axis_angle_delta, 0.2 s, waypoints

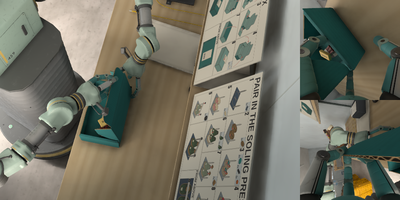R 462 85 281, 23 91 -35, -48 -20 -85, 1, tips 0 -14 147, 0 2 144, -8 -2 145. L 453 168 67, -14 -51 -85, -15 86 -49, 111, tips 0 64 147, 55 -31 146, -55 -32 147. Base. Camera 842 -335 1593, -16 31 -94, 84 54 4

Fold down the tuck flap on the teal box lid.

right position: -1.1 -0.5 -3.1; rotation: 0.34 -0.93 -0.13 7.9; gripper: 3.2; thumb: 0.0 2.9 -1.9; index: -2.6 -1.7 -2.6; middle: 3.2 -1.2 -2.7
left position: 0.0 0.0 -0.4; rotation: 0.67 -0.71 -0.20 1.0; gripper: 9.6; thumb: 0.0 0.0 0.0; index: -0.4 0.7 0.1; middle: 0.0 0.0 0.1
base: 0.0 0.0 0.0
